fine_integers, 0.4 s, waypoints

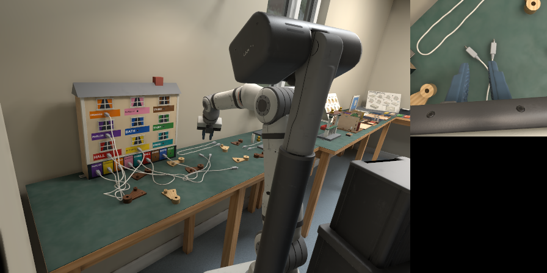R 649 34 890, 50 -13 -86, -26 -96 0, 24. Base. Camera -331 391 1246, 89 -32 -32, -31 -95 9
64944,3364,89029,29374,-3955,8129,2369,0,0,0

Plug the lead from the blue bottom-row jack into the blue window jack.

65403,587,85782,28826,-6741,6842,2369,-64,0,-1
